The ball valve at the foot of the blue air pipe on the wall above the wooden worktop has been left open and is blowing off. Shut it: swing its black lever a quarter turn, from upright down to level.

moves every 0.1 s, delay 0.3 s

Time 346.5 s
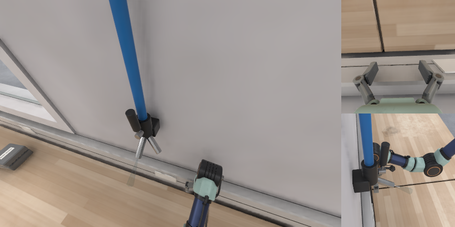C543 R531671295500600500405500531096e503636228

hold
B495500500
B482500500
B466500500
B452500500
B447500500
B451500500
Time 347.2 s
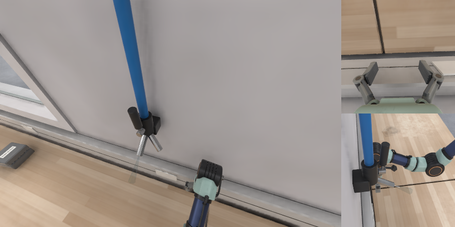C543 R535671294500600500405500532096e506635228

B461500500
B475500500
hold
hold
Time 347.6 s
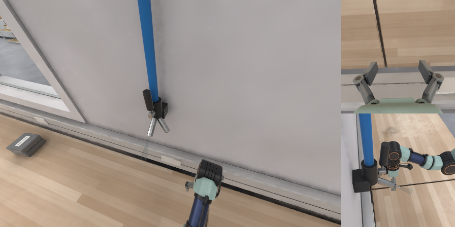C543 R531670295500600500405500530096e503635230

hold
hold
hold
hold
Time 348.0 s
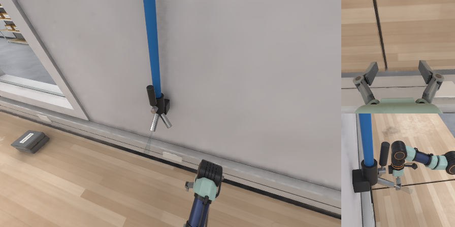C544 R532668295500600500405500531096e502632228

R494489502505500498460
R487478505510500497500
R481469507515500496500
R479464508517500495500
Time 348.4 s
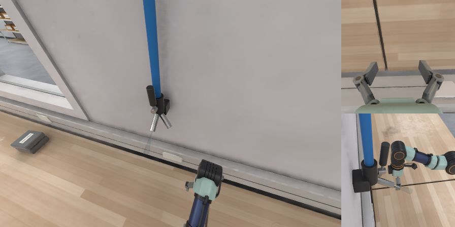C544 R532667295500600501405500531096e502632228

R477460508518500494500
R477459509519500494500
R477459510519500494500
R476458510519500494500
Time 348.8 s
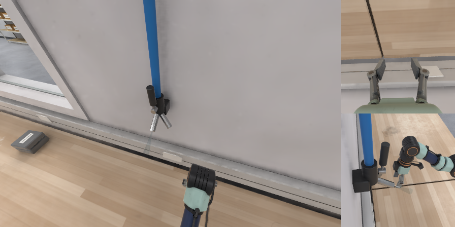C544 R523653298507597523405500531057e498636224

R475457510519500494500
R475457510519500494500
R476457510519499494500
R476456510520499494500
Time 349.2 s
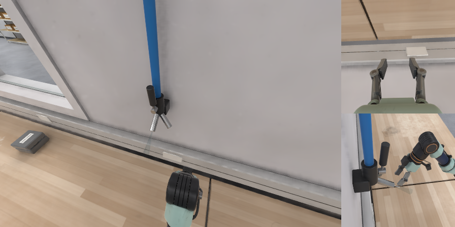C544 R514635302516586548405500531056e492638221

R475455510520500494500
R475455511520500494500
R475454511520500494500
R475454511520500494500
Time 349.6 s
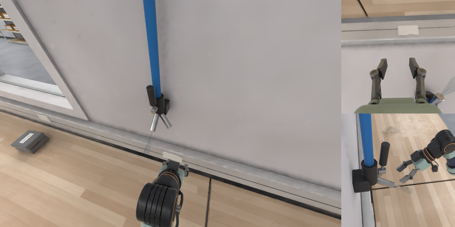C544 R504617306523568570405500531056e487639220

R473452511520500494500
R473450512520500494500
R474450513520500494500
R474450514520499493500
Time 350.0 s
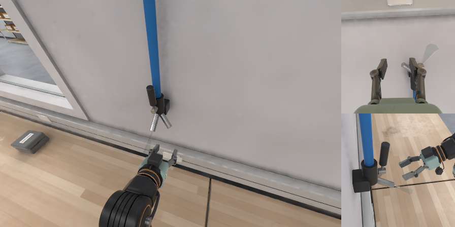C544 R493598311528544585405500531056e481638222

R475453514518499494500
R477457514516500495500
R483466514512500496500
R490478512508500497500
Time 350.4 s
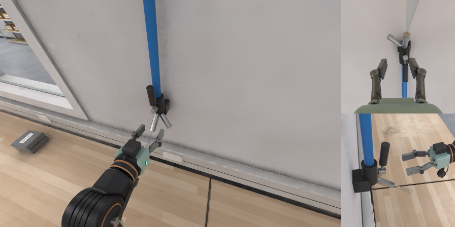C544 R482577316530517594405500530056e473635227

R495488509505500498500
R498495505503500499500
hold
R501500501
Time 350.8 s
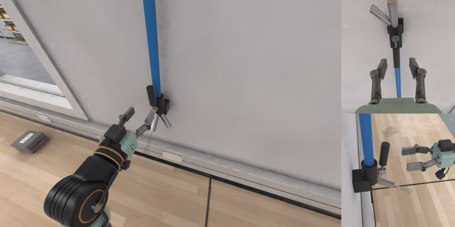C544 R476565322531502595405500531056e468631232

hold
hold
R505496509
R511492519
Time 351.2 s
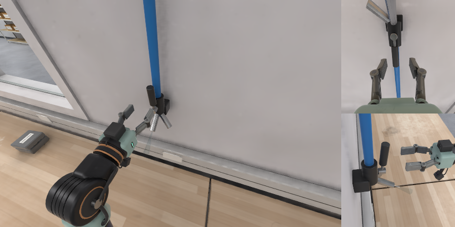C544 R476564323531500595405500531056e468631232

R514490526500501500500
R515491527
R512493524
R510496520
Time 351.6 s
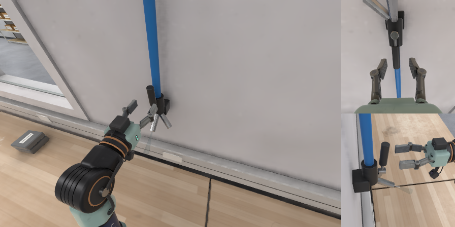C544 R479562328531500595405500531056e469629235

R505499514
R503500509
R501500504
hold
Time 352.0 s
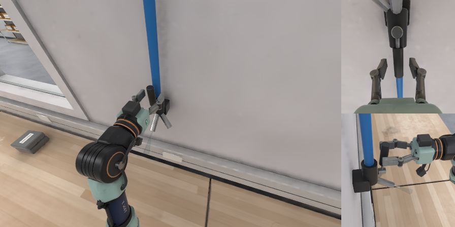C544 R484560338532500595405500532056e472624242

hold
R500500500500501500460
R500500500500501500460
R500500500500500500460
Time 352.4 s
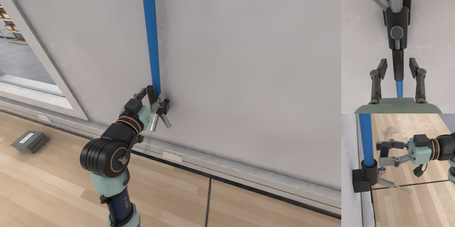C544 R484560339532500595405500532056e473623243

R500500500500500500460
R500500500500500500463
hold
hold
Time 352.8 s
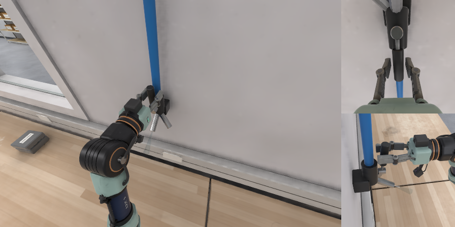C544 R484560339532500595405500532030e472623243

hold
R499500501499500497500
R495500502497500492500
R492500503495500486500
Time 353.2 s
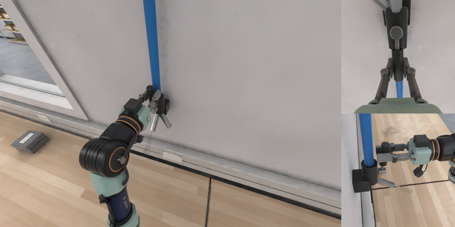C544 R484560339532500595405500532021e472623243

R490501504494500483500
R489502504494499481500
R488503504493499480500
R488504504493499480500
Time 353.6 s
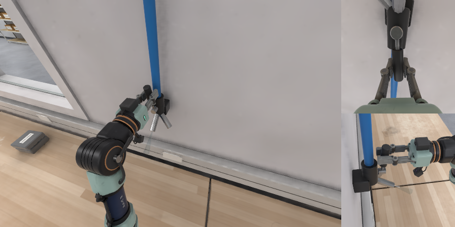C544 R482560340533500594407514533021e471623243

R489505504493499481500
R489506504493499481500
R490507504493499481500
R490508504493499481500
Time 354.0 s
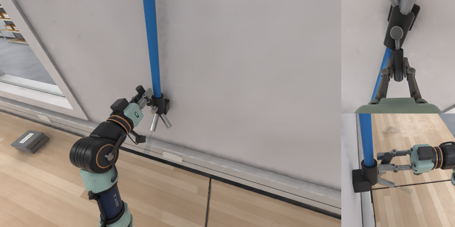C544 R477561342533500594415543530021e469623243

R491509504493499480500
R491510504492499480500
R492510503493499482500
R493511503492499482500
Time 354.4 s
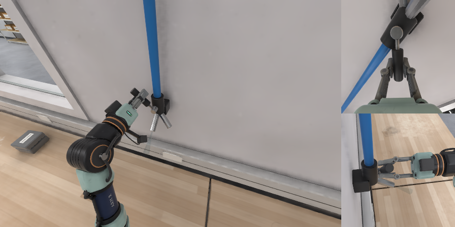C544 R473564343533499594431568525021e467623241

R494511503492500482500
R495512503492500481500
R495512503492500481500
R496513502492500482500
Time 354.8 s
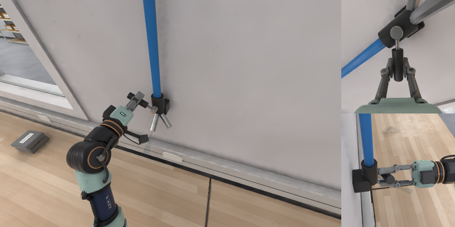C544 R469568344533499595452586518021e466625240

R497513502492500482500
R498513502492500482500
R499511501493500485500
R500509501494500488500
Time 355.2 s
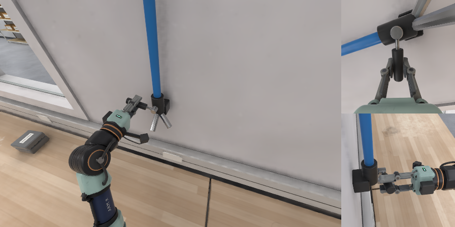C544 R467573345532499595479597509021e465627237

R500508501495500491500
R500505501496500494500
R500504501
hold
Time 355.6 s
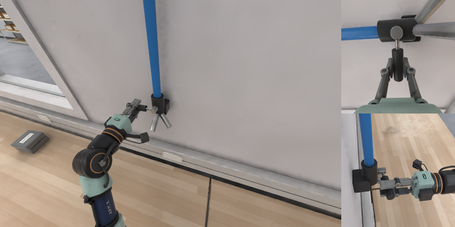C544 R467577345532498595500600501021e466628235

hold
R500504500497500497540
R500504498497500497540
R497503491498500498540
R493500481499500499540
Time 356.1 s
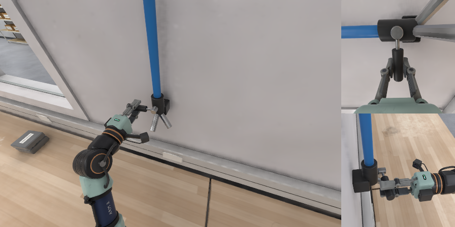C544 R467577345532499595502600501021e466629235

R488499467500500500540
R486500457500501500540
R484500452500501500528
R485500454
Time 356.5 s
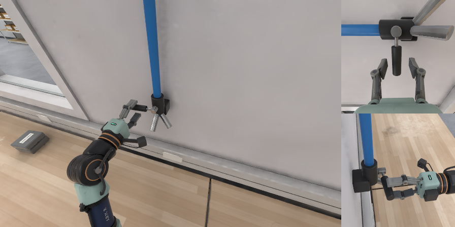C544 R465578339532500595504600498061e465630233

R488500461
R491499472
R495499485
hold
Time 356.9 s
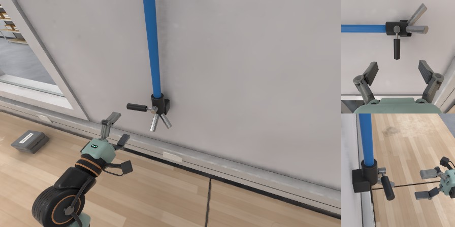C544 R458579320532500595504600498096e463636222

hold
hold
hold
hold
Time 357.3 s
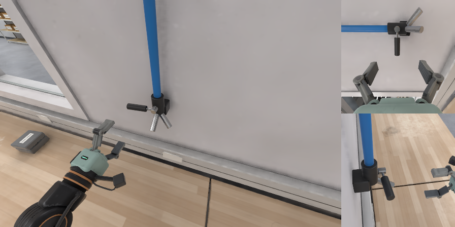C544 R457578314532500595504600499096e462638218

hold
hold
hold
hold
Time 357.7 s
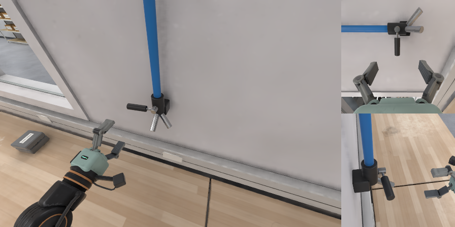C544 R457578314533500595504600499096e462638218

hold
hold
hold
hold
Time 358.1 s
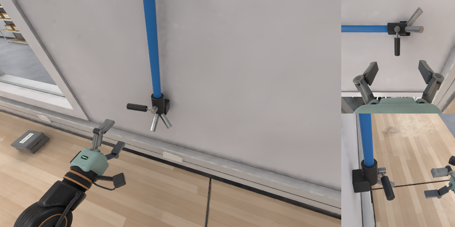C544 R457578314533500595504600499096e462638218

done
